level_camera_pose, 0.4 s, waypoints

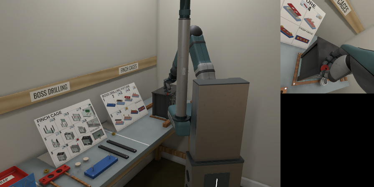R 206 562 1715, 6 100 6, -35 -4 94, 16, tips 14 31 124, 22 60 125, 4 64 125. Base. Camera 798, -1 31 95, 100 2 0
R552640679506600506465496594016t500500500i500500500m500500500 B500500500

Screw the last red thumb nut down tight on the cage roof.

R552640680485599503496497600002t505527490i498486495m500488496
